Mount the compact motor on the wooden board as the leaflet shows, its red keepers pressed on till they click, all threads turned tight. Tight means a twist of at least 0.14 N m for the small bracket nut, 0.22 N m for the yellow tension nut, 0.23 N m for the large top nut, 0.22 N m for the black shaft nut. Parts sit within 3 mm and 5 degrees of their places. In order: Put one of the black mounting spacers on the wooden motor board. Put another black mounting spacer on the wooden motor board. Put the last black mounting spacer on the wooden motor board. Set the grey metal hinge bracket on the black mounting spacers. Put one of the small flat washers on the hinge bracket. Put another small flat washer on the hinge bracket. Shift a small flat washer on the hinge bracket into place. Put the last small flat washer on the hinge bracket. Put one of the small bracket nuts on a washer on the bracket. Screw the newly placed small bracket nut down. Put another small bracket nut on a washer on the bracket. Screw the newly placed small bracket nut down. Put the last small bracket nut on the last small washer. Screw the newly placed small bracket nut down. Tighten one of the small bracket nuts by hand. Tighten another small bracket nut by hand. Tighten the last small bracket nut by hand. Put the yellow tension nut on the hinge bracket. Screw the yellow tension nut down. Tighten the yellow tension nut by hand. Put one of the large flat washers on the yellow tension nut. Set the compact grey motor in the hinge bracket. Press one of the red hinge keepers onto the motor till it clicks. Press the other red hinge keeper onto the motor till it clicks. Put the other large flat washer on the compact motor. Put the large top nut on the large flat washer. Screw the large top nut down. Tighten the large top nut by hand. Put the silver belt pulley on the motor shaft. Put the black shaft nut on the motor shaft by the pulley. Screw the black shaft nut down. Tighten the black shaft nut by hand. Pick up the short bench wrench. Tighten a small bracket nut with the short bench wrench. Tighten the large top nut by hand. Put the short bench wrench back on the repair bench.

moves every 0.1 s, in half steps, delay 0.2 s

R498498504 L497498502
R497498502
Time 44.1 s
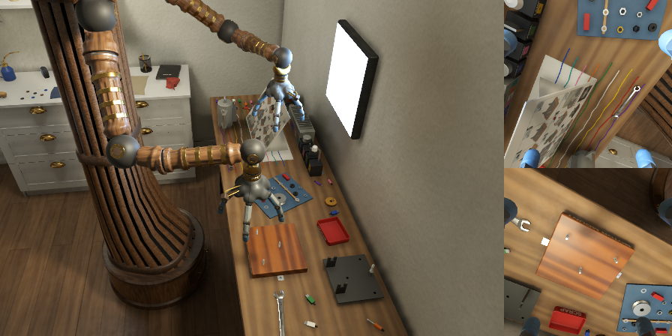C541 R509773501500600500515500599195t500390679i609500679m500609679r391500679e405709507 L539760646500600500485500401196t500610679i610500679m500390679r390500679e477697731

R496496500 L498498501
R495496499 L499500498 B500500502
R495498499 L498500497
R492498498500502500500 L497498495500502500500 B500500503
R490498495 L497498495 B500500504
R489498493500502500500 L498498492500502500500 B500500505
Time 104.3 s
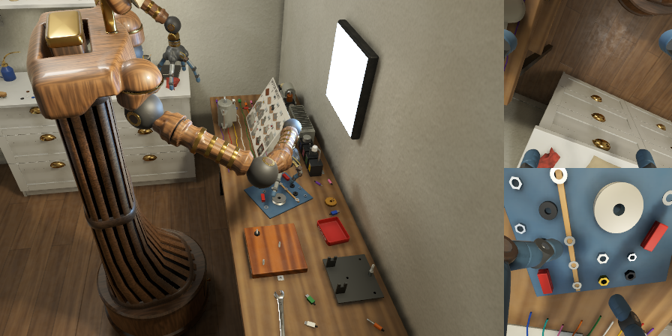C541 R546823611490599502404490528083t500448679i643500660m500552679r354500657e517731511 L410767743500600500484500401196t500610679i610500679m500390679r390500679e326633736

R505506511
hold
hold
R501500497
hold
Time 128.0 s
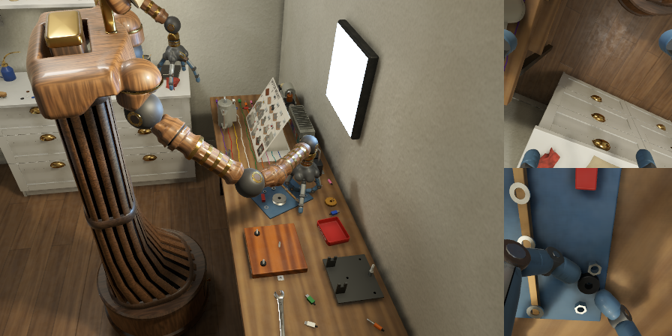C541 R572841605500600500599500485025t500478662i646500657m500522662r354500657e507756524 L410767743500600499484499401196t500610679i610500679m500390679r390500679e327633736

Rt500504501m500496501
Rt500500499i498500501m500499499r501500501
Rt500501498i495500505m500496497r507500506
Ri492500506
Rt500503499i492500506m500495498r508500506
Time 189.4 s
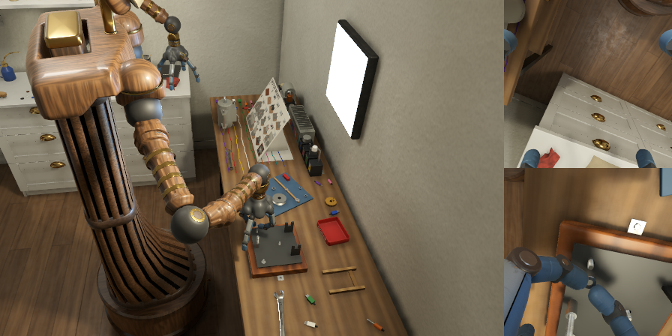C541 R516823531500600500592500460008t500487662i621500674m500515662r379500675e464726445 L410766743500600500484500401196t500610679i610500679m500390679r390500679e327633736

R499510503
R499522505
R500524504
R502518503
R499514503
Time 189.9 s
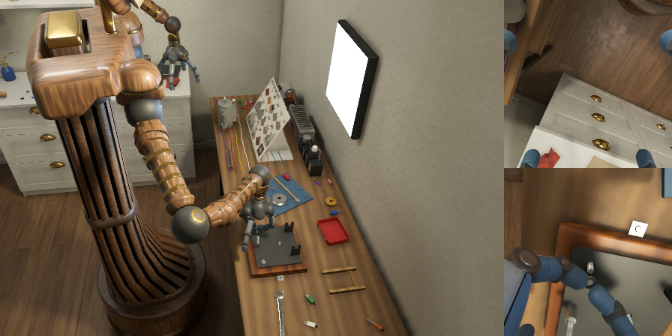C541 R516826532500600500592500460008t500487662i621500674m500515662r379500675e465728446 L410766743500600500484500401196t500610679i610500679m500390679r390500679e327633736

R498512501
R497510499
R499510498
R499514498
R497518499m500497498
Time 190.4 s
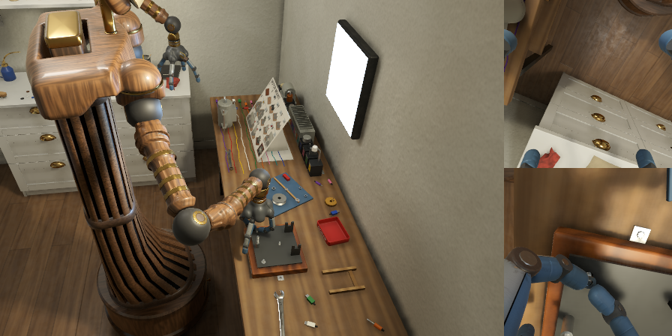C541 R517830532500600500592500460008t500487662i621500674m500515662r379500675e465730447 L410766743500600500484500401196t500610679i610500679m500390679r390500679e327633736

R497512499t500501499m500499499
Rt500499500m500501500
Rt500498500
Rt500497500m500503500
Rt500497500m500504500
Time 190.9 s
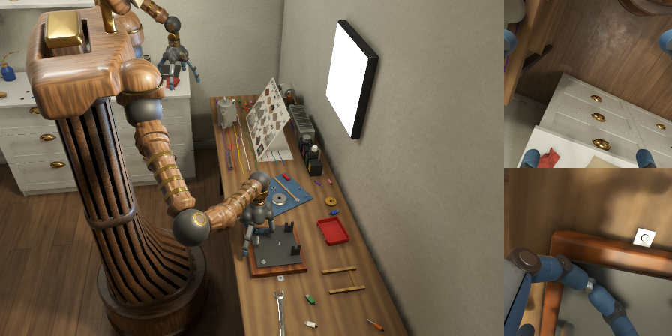C541 R517833532500600500592500460009t500486662i621500674m500515662r379500675e465732448 L410766743500600500484500401196t500610679i610500679m500390679r390500679e327633736

Rt500493501i504500498m500507501r495500498
Rt500493501i514500491r486500491
Rt500493501i516500490r484500489
Rt500495501i516500489m500503501r484500489
Rt500497501i512500491r489500492
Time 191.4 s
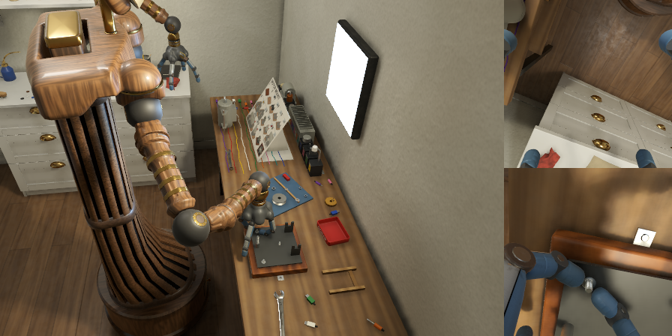C541 R517833532500600500592500460022t500479662i630500670m500521662r371500670e465732448 L410766743500600500484500401196t500610679i610500679m500390679r390500679e327633736

Rt500499500i508500493m501500500r492500494
Rt500503499i500500499m500496498r499500499
Ri492500506m500495498r503500503
Rt500503499r507500505
R499496498t500503499i493500505m500496498r507500505
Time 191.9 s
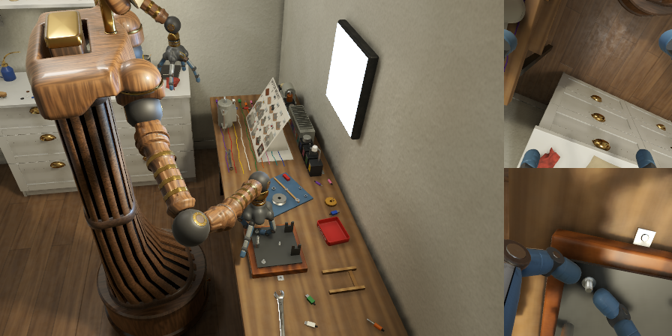C541 R517833532500600500592500460023t500477662i642500660m500520661r358500661e465732448 L410766743500600500484500401196t500610679i610500679m500390679r390500679e327633737

R499482498t500499502i508500494m500504503r493500494e505486497
R499468503500504500500i509500493m500505503r490500492e507482496
R506452513500506500500i509500493e514484501
R512448528500508500500e528490511
R525470557500510500500e550512533
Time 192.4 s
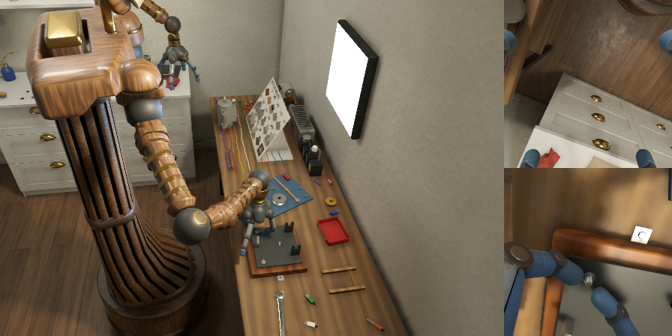C541 R517829533500600500591500459022t500479662i643500660m500520662r357500660e465730447 L410766743500600500484500401196t500610679i610500679m500390679r390500679e327633737

R537500580500512500500e573530559
R543514591500512500500
R543512591500510500500
R542512589500510500500
R541512587502510499500e563528577
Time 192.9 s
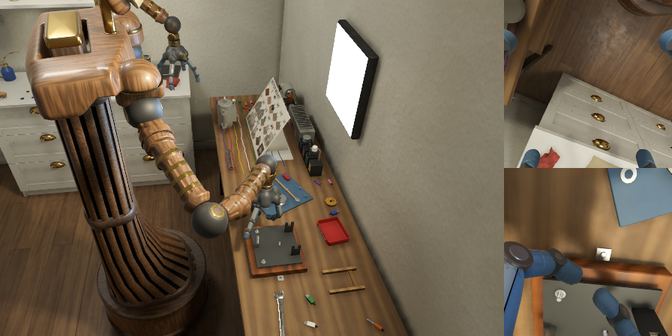C541 R525824549500600500587500450024t500478663i646500657m500522663r354500658e480734458 L410766743500600500484500401196t500610679i610500679m500390679r390500679e327633737

R540512588501510497500e559524579
R542512589501512497500e554522582
R542512589502512499500e549522585
R544512588501510497500e547518586
R542512589501510497500e544516588
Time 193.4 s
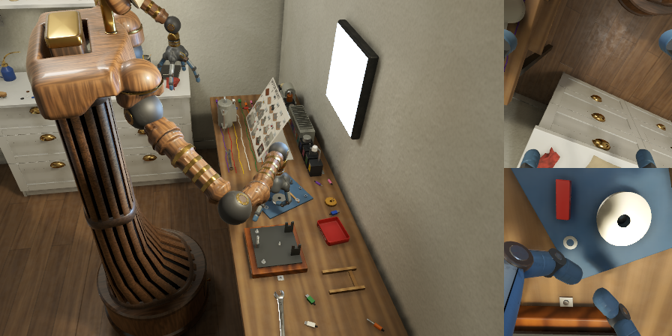C541 R538828577499600500580501440024t500478663i646500657m500522663r354500658e500742485 L410766743500600500484500401196t500610679i610500679m500390679r390500679e327633736

R541510587502510496500e538510587
R538510578502508496500e533506581
R533510566501508497500
R525506548502506499500
R516502530
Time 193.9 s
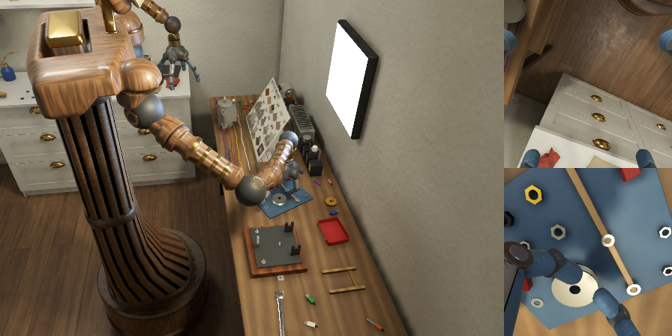C541 R549831600499600499574500433024t500478663i646500657m500522663r354500658e510745508 L410767743500600500484500401196t500610679i610500679m500390679r390500679e327633736

R509500511502502496500
hold
hold
hold
hold
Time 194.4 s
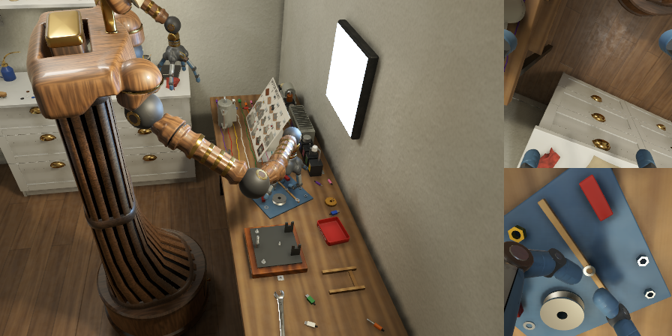C541 R552832606500600500573500431024t500478663i646500657m500522663r354500658e511746512 L410766743500600500484500401196t500610679i610500679m500390679r390500679e327633736

hold
hold
hold
R500500496
hold
R498498497
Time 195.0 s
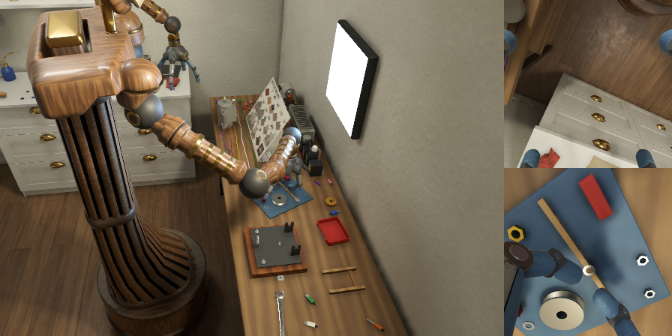C541 R552832606500600500573500431024t500478663i646500657m500522663r354500658e511746512 L410766743500600499484499401196t500610679i610500679m500390679r390500679e327633736

hold
R499502498498502501500
R499512498498508504500
R499518498498512504500
R501520497499512503500
R501520497498508501500
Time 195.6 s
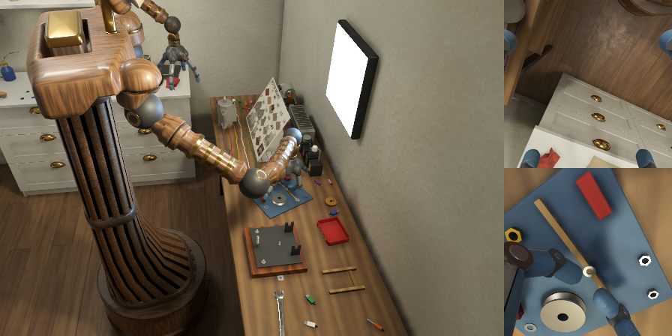C541 R552835606498600499569500428024t500478663i646500657m500522663r354500658e510747514 L410766743500600499484499401196t500610679i610500679m500390679r390500679e327633736

R498522497e502504511
R496516498
R499506498
R499502498
hold
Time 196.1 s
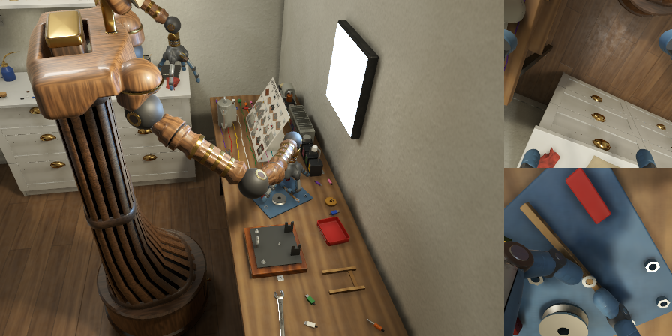C541 R552839606497600498566500425024t500478663i646500657m500522663r354500658e510748515 L410766743500600499484499401196t500610679i610500679m500390679r390500679e326633736

Rt500505500m500495500
hold
hold
Rt500504501m500496501
Rt500504501m500496501
Rt500504501m500496501
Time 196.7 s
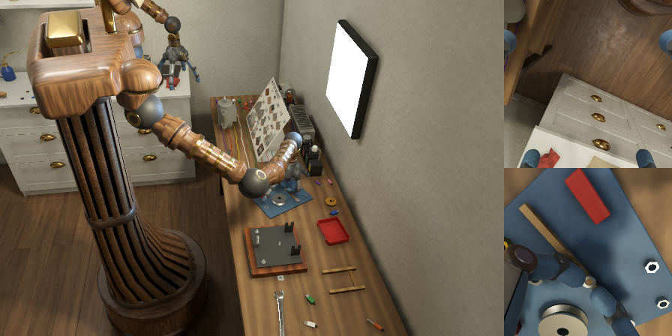C541 R553839606497600498566500425014t500483662i646500657m500517662r354500658e510748515 L410767743500600499484499401196t500610679i610500679m500390679r390500679e327633736

Rt500499500m501500500
Rt500502498i498500502m500497497r501500501
Rt500503497i493500506m500495496r505500504
Rt500503498r508500507
Ri492500506r508500506
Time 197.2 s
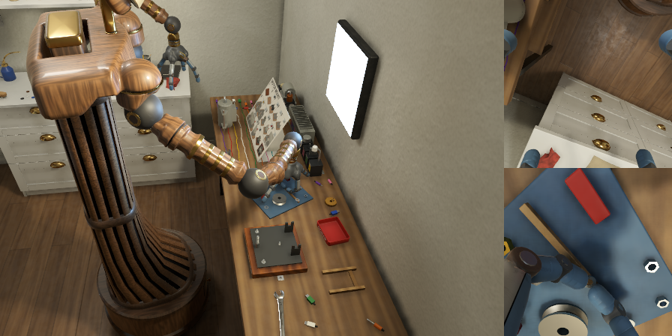C541 R553839606498600498566500425008t500486662i645500658m500514662r355500658e510748515 L410766743500600499484499401196t500610679i610500679m500390679r390500679e327633736

Ri492500506r508500506
Ri492500506r507500505
Ri492500505r508500505
Ri492500505r507500505
R499496498i494500504r506500504
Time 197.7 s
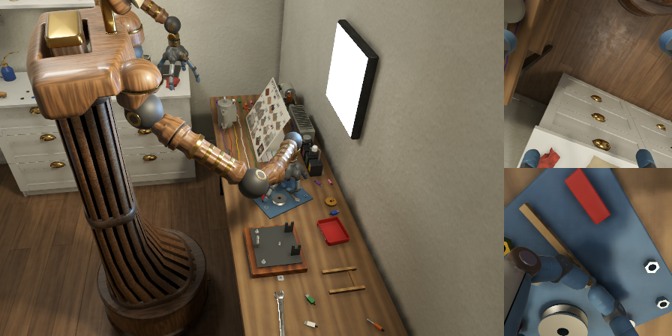C541 R553839606497600498566500425008t500486662i633500668m500514662r367500668e510748515 L410766743500600499484499401196t500610679i610500679m500390679r390500679e327633736

R499488498i493500504r505500503
R499480498i496500502r502500501
R498476497
R497472490i498500501r501500500
R495468477500502500500
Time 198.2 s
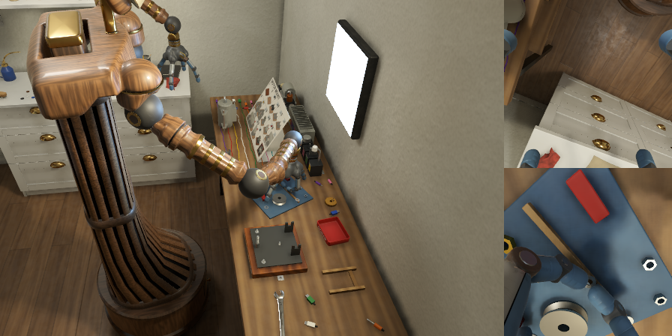C541 R553837606498600498566500425008t500486662i623500674m500514662r375500673e510747514 L410766743500600499484499401196t500610679i610500679m500390679r390500679e326633736

R494466455500504500500r503500501e493486458
R487468428500506500500r503500502e483488433
R484470409502508499500e472490419
R484470400501510502500e464490414
R484468397501510502500e461488416
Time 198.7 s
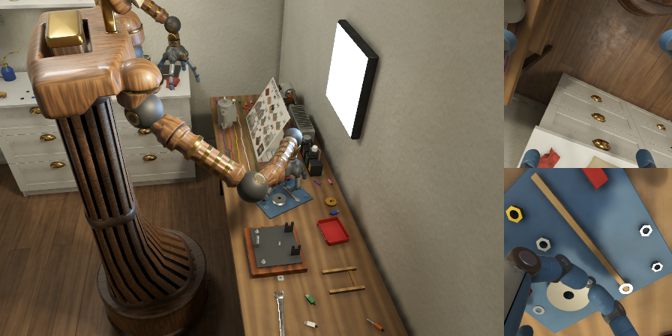C541 R551829597498600498564500423008t500486662i622500674m500514662r377500674e508745504 L410767743500600499484499401196t500610679i610500679m500390679r390500679e326633736

R483470398500510500500e457488418
R482468397498510501500e454486420
R482468397498508501500e452482424
R483468398500508500500e448480426
R483468398500510500500e446480430
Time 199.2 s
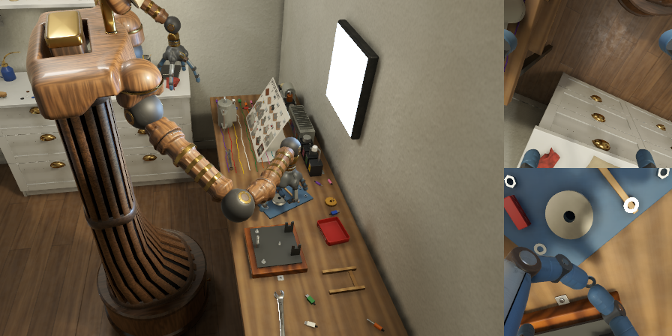C541 R546820567499600499556500417008t500486662i622500674m500514662r379500675e493741475 L410766743500600499484499401196t500610679i610500679m500390679r390500679e327633736

R482468397499510503500e443480434
R482468397499510503500e443474436
R483468398500510500500e440474440
R483468398500510500500e438472444
R483480403500510500500
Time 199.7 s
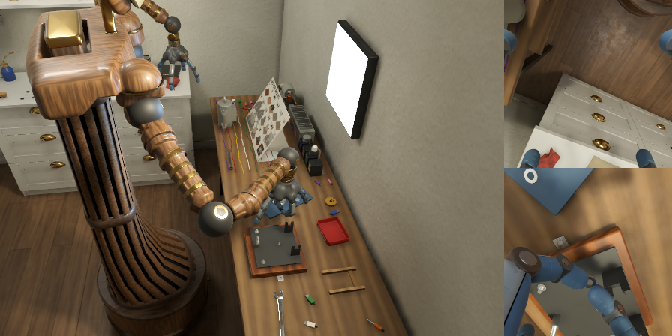C541 R541811539499600500549500413008t500486662i622500674m500514662r379500675e476735455 L410766743500600499484500401196t500610679i610500679m500390679r390500679e327633736

R485502406500512500500
R488532430498510501500
R493562465498508501500
R498568492500508500500e489530509
R500552500
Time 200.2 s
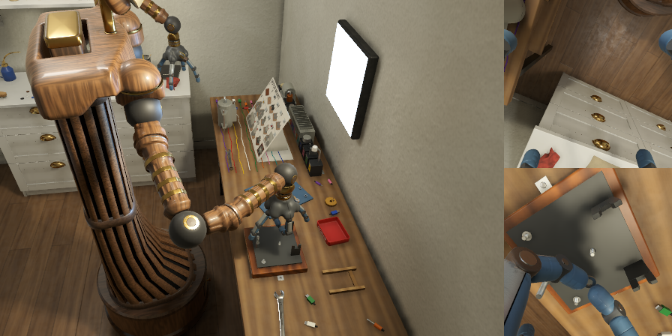C541 R538812516499600500540501408008t500486662i622500674m500514662r379500675e460736447 L410766743500600500484500401196t500610679i610500679m500390679r390500679e327633737

R498528501499502498500
R496512500
hold
hold
hold
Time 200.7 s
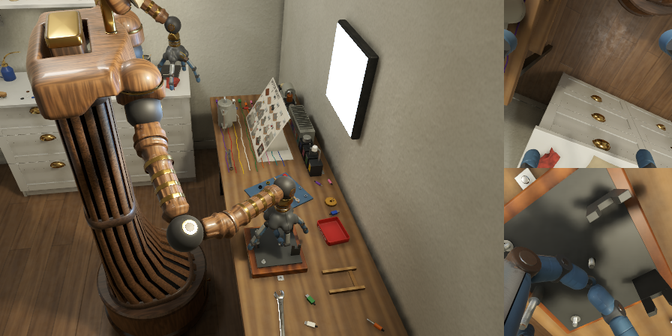C541 R538823515499600500537501407008t500486662i622500675m500514662r379500675e459739448 L410766743500600500484500401196t500610679i610500679m500390679r390500679e327633737

R500498500
hold
R499498503
hold
hold
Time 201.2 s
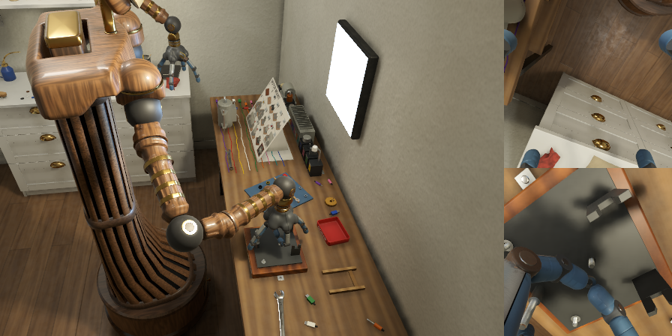C541 R538823516500600500537501407008t500486662i622500675m500514662r379500675e459739449 L410766743500600500484500401196t500610679i610500679m500390679r390500679e327633737

hold
R502512499m500496498r499500499
R505524501
R505524501
R503518501499502498500t500503498r501500500
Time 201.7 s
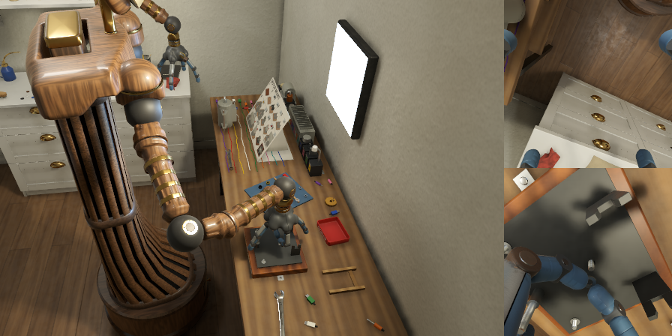C541 R538825516499600500537501407008t500486662i622500675m500514663r379500675e460740449 L410766743500600500484500401196t500610679i610500679m500390679r390500679e327633737

R500514500
R497514499
R497518499
R497520499e505504504
R499512498t500501499m500499499
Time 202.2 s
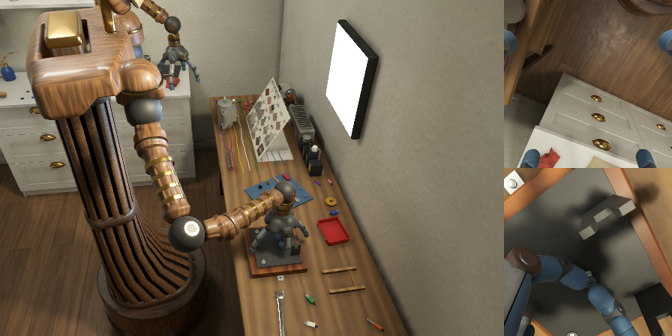C541 R539830516500600500536500407008t500487662i622500675m500514663r379500675e460743451 L410766743500600500484500401196t500610679i610500679m500390679r390500679e327633737

Rt500499500m500501500
Rt500498500m500502500
Rt500498500m500503500
Rt500495500i507500496m500505500r493500496
Rt500494500i515500490m500506500r485500491
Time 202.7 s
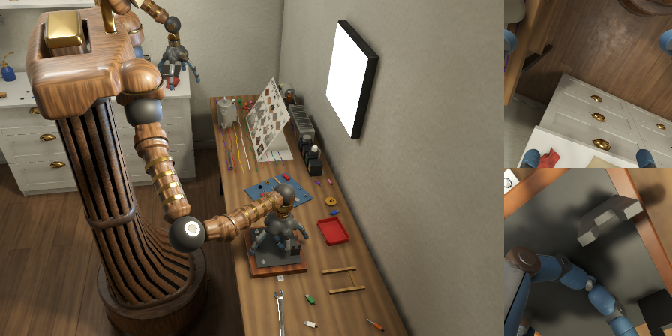C541 R539832516500600500536500407011t500485662i622500675m500516663r379500675e460743451 L410766743500600500484500401196t500610679i610500679m500390679r390500679e327633736

Ri516500489r481500488
Ri515500490r484500489
Ri509500493r489500492
Ri506500495r494500495
Rt500499500i503500497
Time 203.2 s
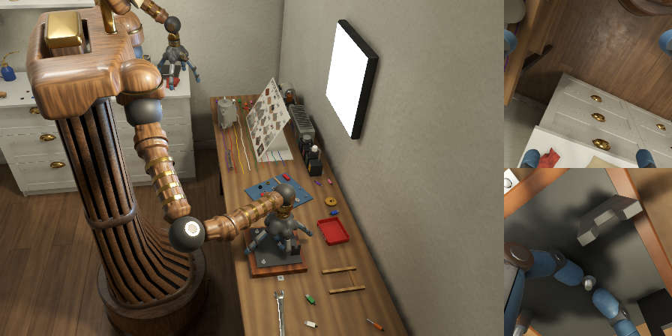C541 R539832516500600500536500407023t500479662i643500661m500522663r357500661e460743451 L410766743500600500484500401196t500610679i610500679m500390679r390500679e327633736

Ri505500496r499500499
Rr496500497
Ri505500496
Ri502500498r498500498
hold
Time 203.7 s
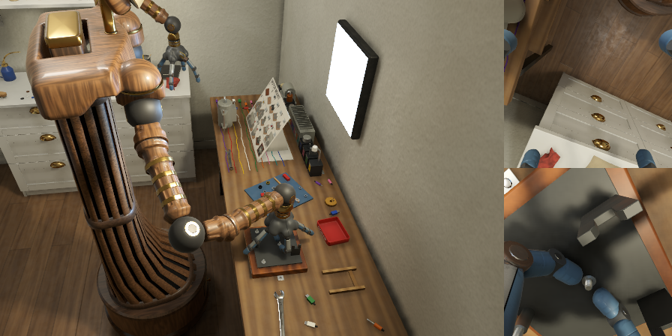C541 R539832516500600500536500407024t500478662i644500659m500522663r355500659e460743451 L410766743500600500484500401196t500610679i610500679m500390679r390500679e327633736

R497500499i501500499
Ri503500497
R497498499
R497498499
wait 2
R497482499t500501499i502500498m500497498r501500501
R497462499t500506496i499500500m500490493r505500504
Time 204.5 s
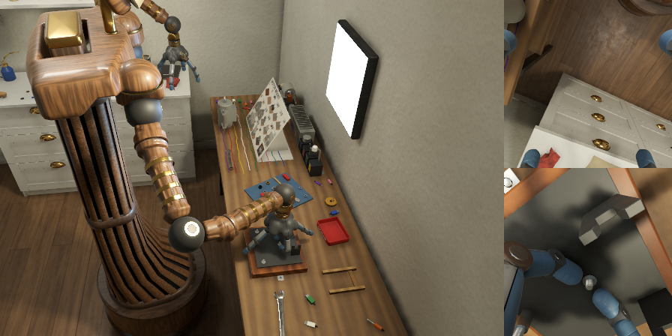C541 R539832516500600500536500407024t500478662i644500660m500522663r354500657e460743451 L410766743500600500484500401196t500610679i610500679m500390679r390500679e327633736

R499438498t500502499i502500498m500496498r501500501
R498420501t500506496i501500499m500490494r504500504e513462487
R498408515t500498503i506500495m500505504r497500498e522456489
R494412532501498502500i505500496e528464497
R491442543501486502500
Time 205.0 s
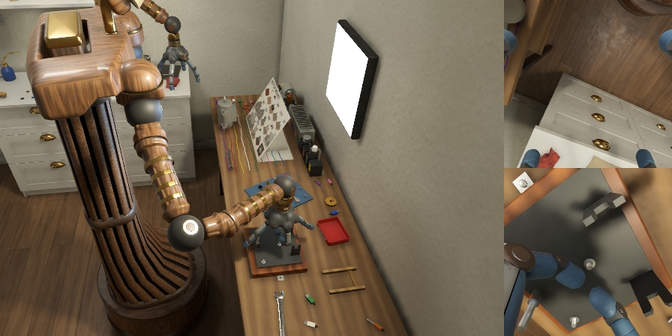C541 R539820516500600500536500407013t500482660i641500662m500515659r356500659e460738448 L410766743500600500484500401196t500610679i610500679m500390679r390500679e327633736

R490480553500474500500i502500498
R488510568498466501500r498500498
R485524584500464500500e555506537
R484532594500464500500
R484532596500462500500
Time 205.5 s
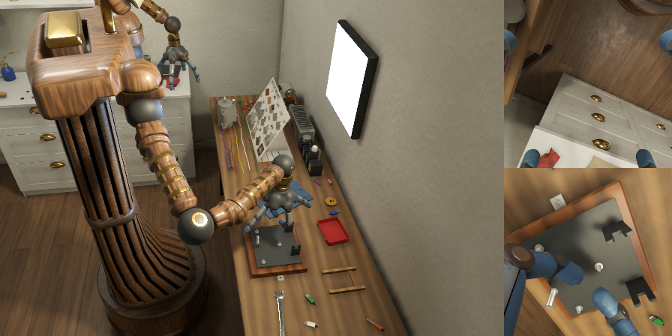C541 R537809532500600500555500416020t500480663i645500658m500520662r356500659e472734453 L410766743500600500484500401196t500610679i610500679m500390679r390500679e327633736

R483534599501462502500
R484534596502464499500e559516558
R484534596502464499500e558512561
R484532596502462499500r497500497e557516566
R482532597502462499500e554516570
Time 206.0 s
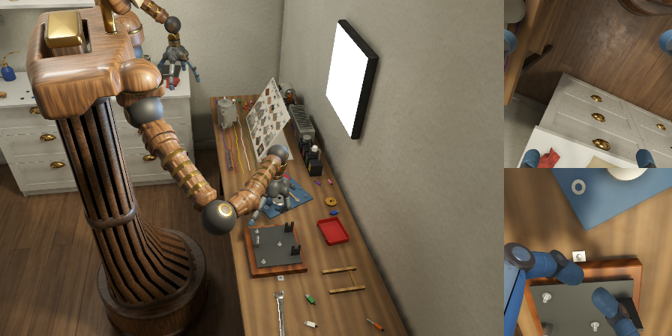C541 R533819558500600499580500440020t500480663i646500658m500520662r356500660e488738468 L410766743500600500484500401196t500610679i610500679m500390679r390500679e327633736

R482534597502464499500e552516574
R484532596502464499500
R484532594502464499500
R485530587502466499500
R486526577503470501500e534508571
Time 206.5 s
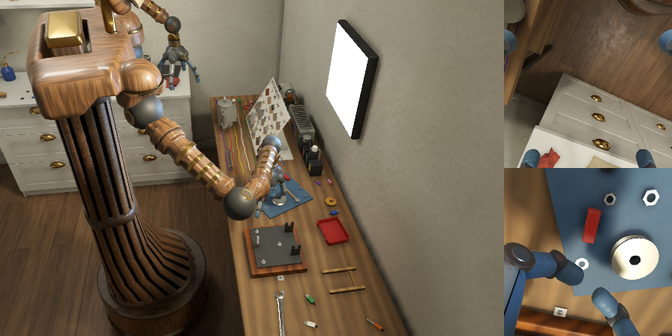C541 R529828586500600499596500472020t500480663i646500658m500520662r356500660e502743489 L410766743500600500484500401196t500610679i610500679m500390679r390500679e327633736

R489518556502478499500
R493510535502486499500
R495506515
hold
hold
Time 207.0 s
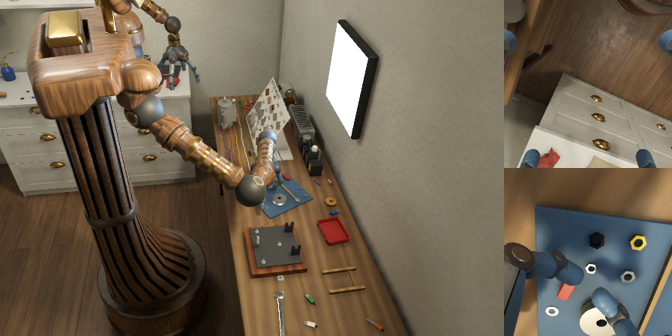C541 R526834602500600499600500494020t500480663i646500658m500520662r356500660e508744502 L410767743500600499484499401196t500610679i610500679m500390679r390500679e327633736

R499498498500500500500
hold
R499500498
R502510496
R503520493
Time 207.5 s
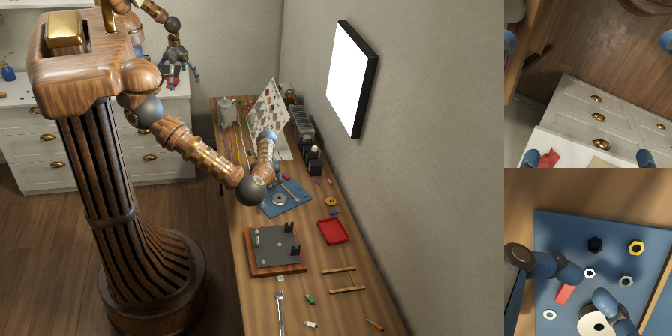C541 R526834602500600500600500494020t500480663i646500658m500520662r356500660e508744502 L410766743500600499484499401196t500610679i610500679m500390679r390500679e327633736

R501524495
R501524497
R499522498
R499518498
Re502498503
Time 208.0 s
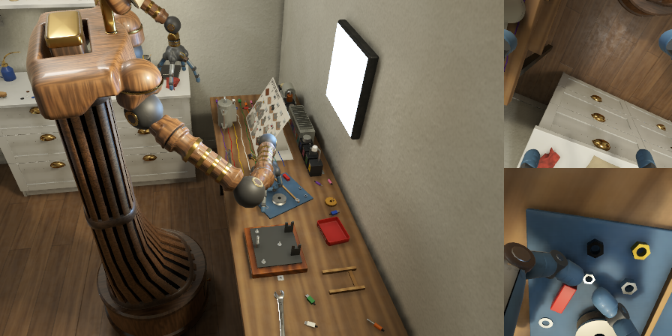C541 R526840602500600499600500494020t500480663i646500658m500520662r356500660e506747502 L410766743500600499484500401196t500610679i610500679m500390679r390500679e327633736

R499502498
hold
Rt500502501m500498501r498500498
Rt500504501m500496501
Rt500504501
